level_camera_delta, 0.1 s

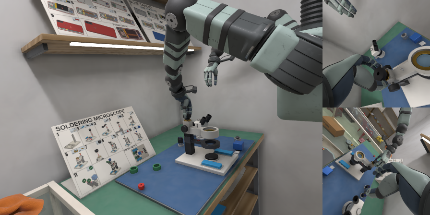R 267 76 974, 1 100 -1, -72 0 -70, 42, tips 13 12 104, 20 67 105, 6 67 105, -8 34 55. L 101 196 831, 1 100 -1, -41 -1 -91, 43, tips 13 -12 104, 20 -67 105, 5 -68 105, -8 -34 52. Base. Camera 420, -2 18 98, 99 11 0

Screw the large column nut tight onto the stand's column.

R500500501500500500499t500500500i500500500m500500500r500500500 L500500501501447500501t500501500i500500500m500500500r500501503 B500500500
